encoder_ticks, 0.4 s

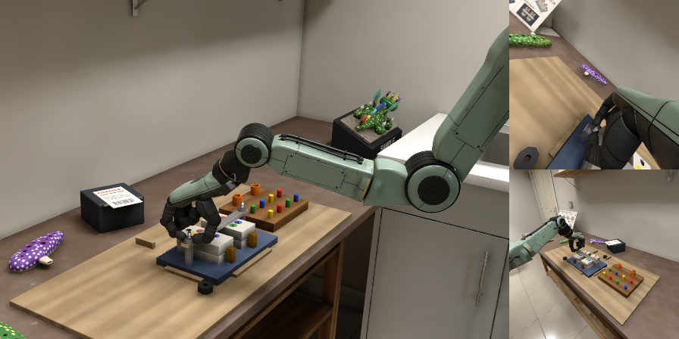R joints -44 19 85 -11 -67 15, 556 428 876, 3 0 -100, 88 48 3, 5, tips 22 38 128, 25 70 130, 8 54 76, -14 52 67. Torso joints 713. Base. Camera -459 1140 1477, 71 -62 -33, -64 -76 5
1553,2268,3010,1927,1287,2221,5,22,38,128,25,70,130,8,54,76,-14,52,67,713,0,0,2048

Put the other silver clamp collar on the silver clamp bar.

1553,2268,3008,1927,1289,2222,3,22,37,128,25,69,130,8,54,76,-14,52,67,713,0,0,2048
